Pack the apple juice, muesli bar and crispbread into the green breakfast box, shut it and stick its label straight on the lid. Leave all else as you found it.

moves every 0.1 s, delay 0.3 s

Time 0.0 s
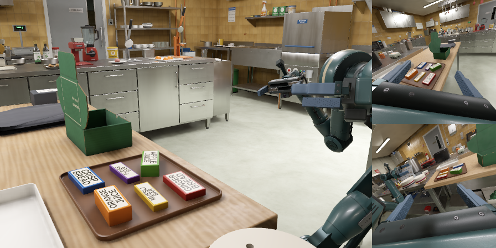C517 R577552521443507418421521557110e653607547 L556532406413506550548538579110e617601397

hold
R500497500 L500497500
R500490500e500491501 L500490500e499490500
R500482500e500482500 L500482500e500482500
R500476500e499477501 L500476500e500477500
R500476500e499477502 L500476500e499476499
R500480500e501479499 L500480500e501479500
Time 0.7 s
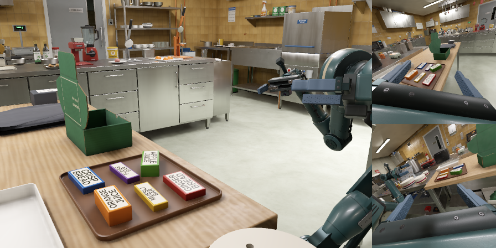C517 R577548521443507418421521557110e652603548 L556528407413506550548538579110e616597397

R500487500e503484495 L500487500e504486502
hold
hold
hold
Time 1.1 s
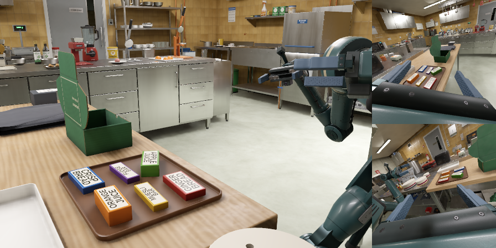C517 R577539521443507418421521557110e653594548 L556520407413507550548538579110e617588397

hold
hold
hold
B501498501
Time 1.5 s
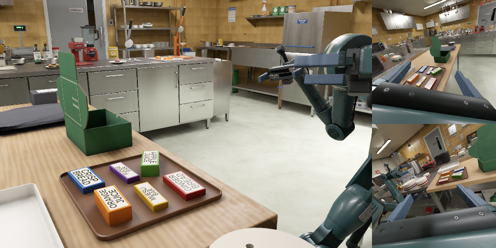C517 R577539521443507418421521557110e653594547 L556520407413506550548538579110e617588397

B502495501
B504492502
B505490502
B507488503
B508485504
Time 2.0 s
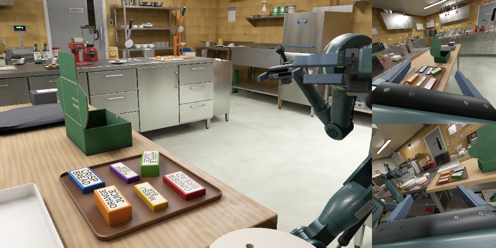C517 R576539522443507418421521557110e651594549 L555520408413506549548538579110e616588399

B510483505
B510481505
B512478506
B513476506
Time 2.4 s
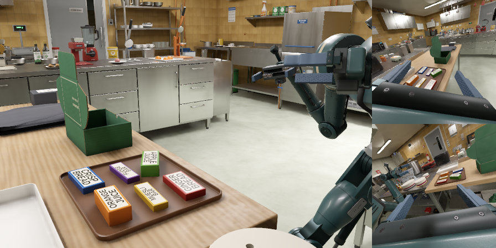C517 R570539526444507417420521556110e646594554 L551520411413507548547538580110e612588403

B514474507
B515472507
B516470508
B517467508
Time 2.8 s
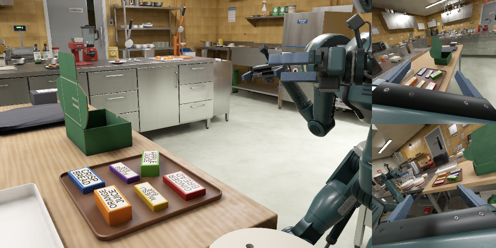C517 R562539532445507417419521555110e636594561 L544520417412507547546538580110e606588410

B518466509
B519465509
B520464510
B520463510
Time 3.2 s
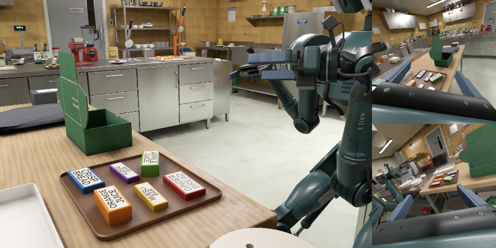C517 R550539541447507415418521553110e624594572 L535520426411507545544538582110e597588420

B520462510
B521460510
B521460510
B522459511
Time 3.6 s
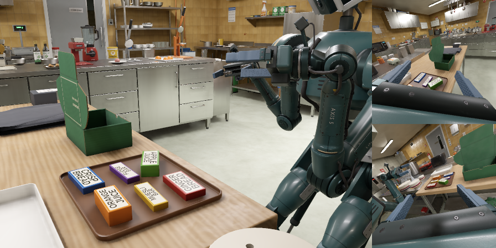C517 R536539550450507414416521550110e609594584 L524520435410506542541538583110e586588431

B522459511
B523458511
B523458511
B523458511
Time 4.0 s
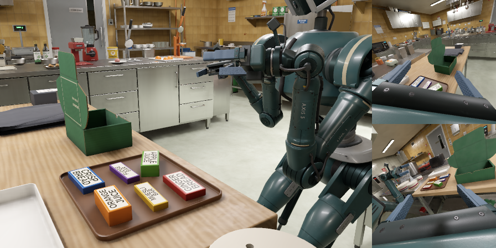C517 R520539561453507412415521548110e592594596 L512520445408506539539538584110e574588443

B522458511
B521460510
B521460510
B521461510
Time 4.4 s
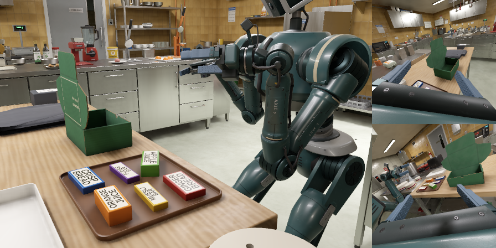C517 R503539571455507411413521545110e574594608 L499520455407507536536538585110e561588454

B521461511
B521462510
B520463510
B519465509
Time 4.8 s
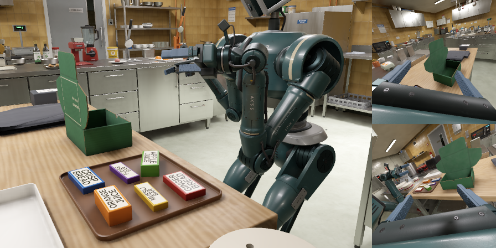C517 R487539580458507409412521542110e557594619 L486520463406507534534538586110e548588465

B518466509
B517467508
B517469508
B516472507
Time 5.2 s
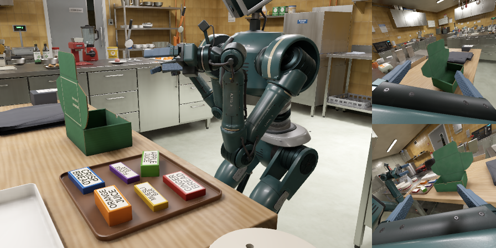C517 R472539587461507408411521540110e541594629 L475520471405507531531538587110e536588474

B514473507
B513475507
B512477506
B511480505
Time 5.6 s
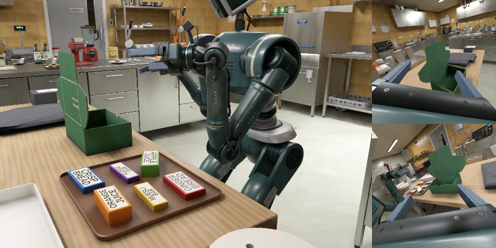C517 R460539593463507408410521538110e527594636 L465520477405507529529538588110e526588482

B510482505
B508484504
B507487503
B506489503
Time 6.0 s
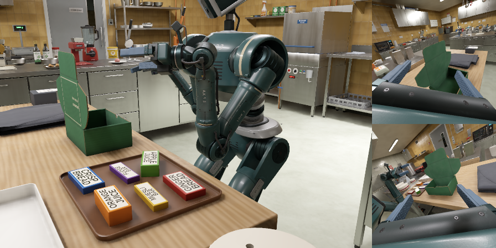C517 R451539597464507407409521536110e518594641 L458520481404507527528538588110e519588487

B504492503
B503494502
hold
hold
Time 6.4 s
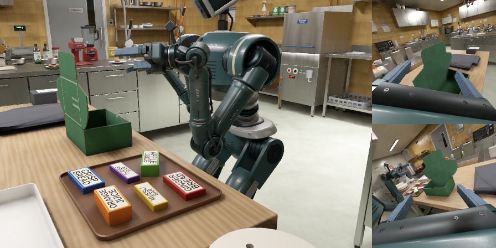C517 R446539599465507407409521536110e512594644 L454520483404507526527538589110e515588489

hold
hold
hold
L494516501481496506497
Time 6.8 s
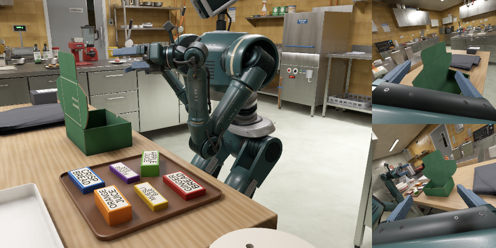C517 R445539599465507407409521536110e512594644 L454520484404506526527538589110e515588490

L489529502462493513494
L490530500453491516500
L494520497453491516500
L498511494453491516500
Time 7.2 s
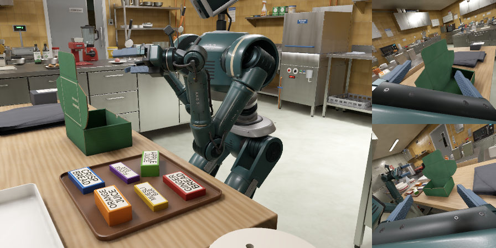C517 R445539599465507407409521536110e512594644 L451526484402504520518561577104e524594492

L501504493452492516495
L504498493453492516500
L506494494453492518500
L507490497454492519500e540489462
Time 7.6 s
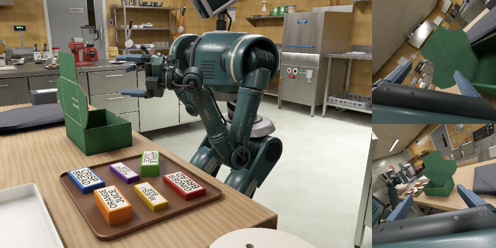C517 R445539599465507407409521535110e512594644 L450531482401491508493598521099e543600490

L509487499454492519496e538481454
L510485502454492520500e534473451
L510485504455492520500e529467450
L510486507456492522500
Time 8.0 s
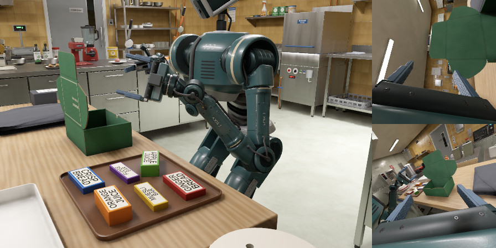C517 R445539599465507407409521535110e512594644 L453528480405471509470583453095e560596474

L510486509456493523495
L509488512457493524500
L508490514457493525500
L506494515458494526500
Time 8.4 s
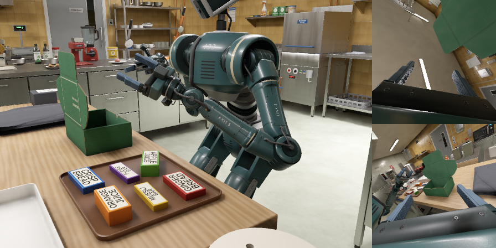C517 R445539599465507407409521535110e512594644 L457522482415453524461526412090e570581455

L505497516458494527496
L504502516459495528500
L502506516459496529500
L500511515460497529500
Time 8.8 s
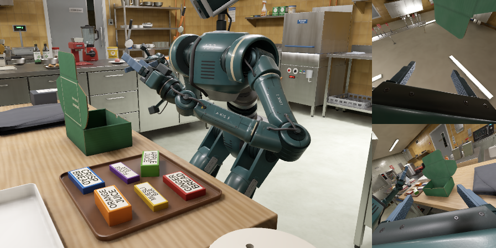C517 R445539599465507407409521536110e512594644 L459519489431446548474456414086e568570445

L499516513459498530496
L497521510460500531500
L496526507460502532500
L495531502461503531500
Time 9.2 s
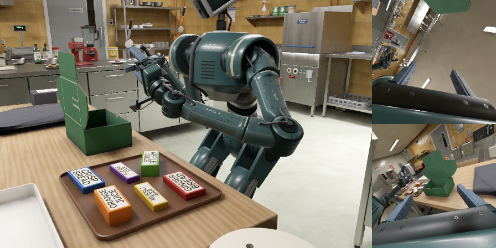C517 R445539599465507407409521536110e512594644 L460523495448457574508411454082e560566442

L494535496460505531495
L494539490460507530500
L495542483460509530500
L497544476460511528500
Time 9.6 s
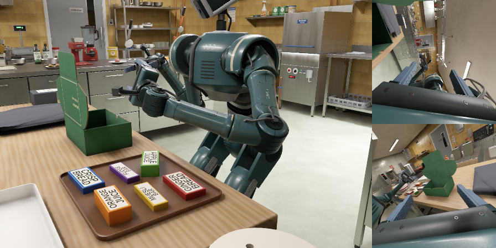C517 R445539599465507407409521536110e512594644 L457537495466492594554417512077e549563441

L500545468459514527495
L504546458458517524500
L510544450458518520497e498478491
L518538442459519516500
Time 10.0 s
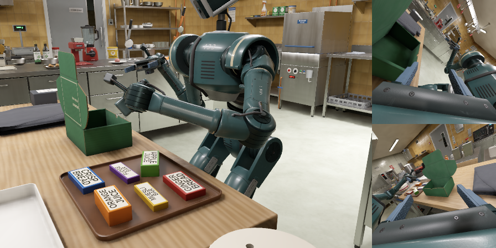C517 R445539599465507407409521536110e512594644 L456553486476531592581455536072e542558439

L526531437460521511497
L536519438464521504500
L540509445469519499500
L528503466481512498500
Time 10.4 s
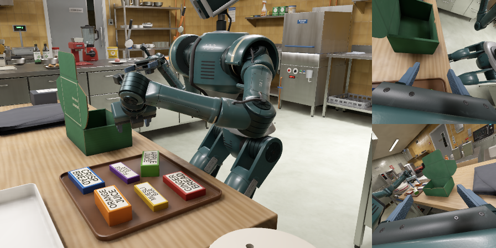C517 R445539599465507407409521536110e512594644 L463569464485574566597496526066e543549436

L511501487
hold
hold
hold
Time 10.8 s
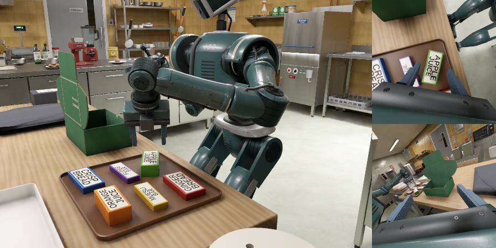C517 R445539599465507407409521536110e512594644 L474572448496590543600500509066e548544433

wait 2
L499510507500501500497
L499521514
L500529516500501500497
L500529512
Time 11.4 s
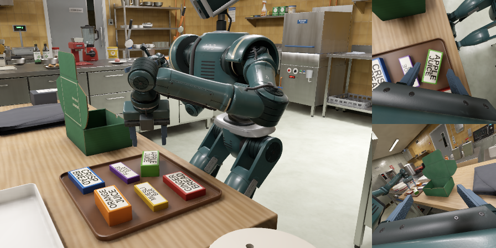C517 R445539599465507407409521536110e512594644 L473573449496590543600500508063e548544433

L500524507500500500497
L500516503
L500508500500500500497
L500503500
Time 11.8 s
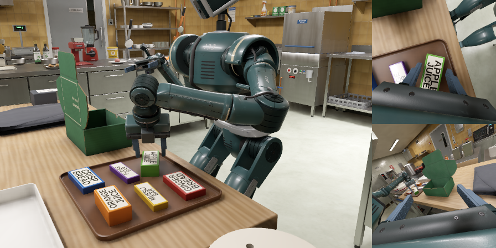C517 R445539599465507407409521536110e512594644 L473584454497590543600500508057e549549434

L500500500500500500497
hold
L500500500500500500497
hold
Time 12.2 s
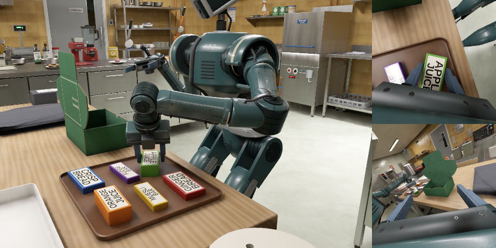C517 R445539599465507407409521536110e512594644 L473586454497590543600500508051e550550435

L500500500500500500497
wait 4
L499482501
L497465504500498500500
L489459515500487500500
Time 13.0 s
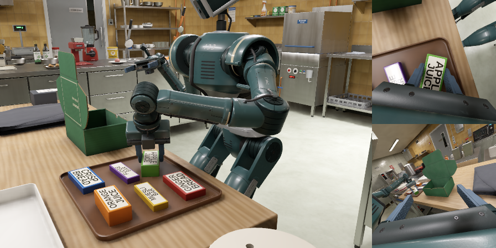C517 R445539599465507407409521536110e512594644 L473586454497590543600500508047e550550435

L482467527500475500500
L475472536500467500500
L472475539499465500500
L470480540499464500500
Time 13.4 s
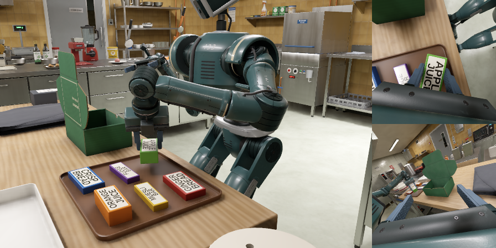C517 R445539599465507407409521536110e512594644 L471574459492590542598500520047e547546434

L469484540500463500500
L466489540500463501500
L464494540500463501500
L461496540500462500500
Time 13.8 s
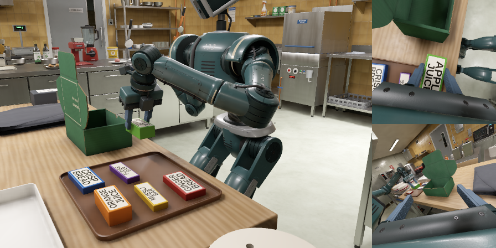C517 R445539599465507407409521536110e512594644 L459564475472590532576500565047e538545435

L462498539500463500500
L462499539500463500500
L462499539500463501500
L462499539500463501500
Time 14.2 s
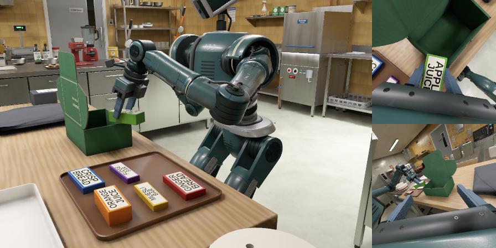C517 R445539599465507407409521536110e512594644 L443562492460590514533500594047e518543444

L463499539500463500500
L464499539500463500500e454479560
L467499536499466500500e464476558
L479499523499478501500e479483539
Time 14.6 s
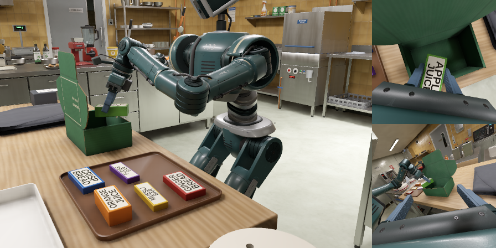C517 R445539599465507407409521536110e512594644 L428562508458590492481500598047e495539464

L492500508500491500500e493493515
L500500498501498500500
hold
hold
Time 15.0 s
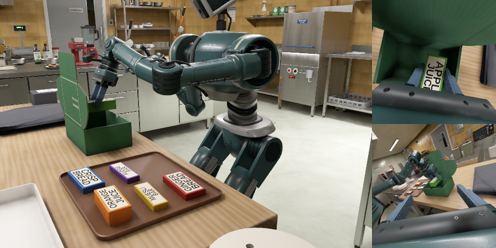C517 R445539600465507407409521536110e512594644 L417561521464590475445501583047e485532480

hold
hold
L488514493
L478529487
L481544488
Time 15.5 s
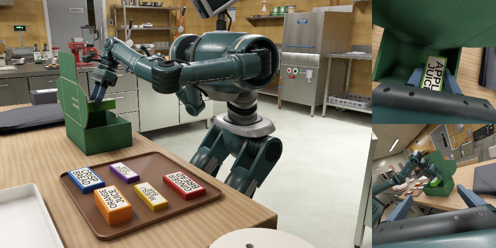C517 R445539599465507407409521536110e512594644 L417561521464590476444500583047e485532480

L490549494
L496542498
L499527499
L500515500
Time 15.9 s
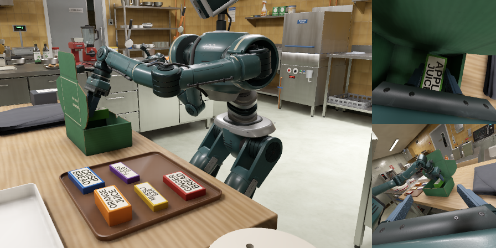C517 R445539599465507407409521536110e512594644 L410575517464590476444500583047e486539481

L501509500
L500505500
L500503500500499500512
hold
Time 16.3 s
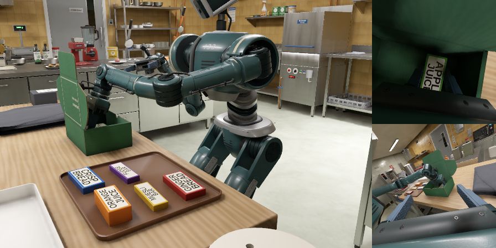C517 R445539599465507407409521536110e512594644 L409585516464590476444500583047e487543481

hold
hold
hold
hold
